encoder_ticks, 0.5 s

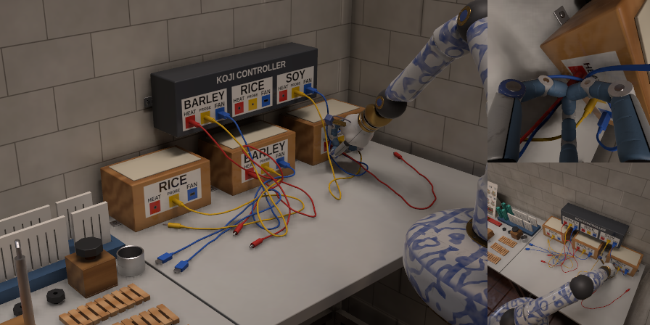R joints 44 58 26 91 -17 -7 44, 700 -234 846, 73 -5 -68, 28 -89 36, 1, tips 0 -10 133, 4 3 130, -9 5 133. Torso joints 536. Base. Camera -500 1107 1548, 70 -60 -38, -65 -76 -1
2549,2709,2346,3080,1857,1964,2546,1,0,-10,133,4,3,130,-9,5,133,536,0,0,2048

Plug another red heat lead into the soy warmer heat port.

2538,2722,2346,3052,1866,1974,2540,0,0,1,126,-5,-3,123,5,-3,122,535,0,0,2048
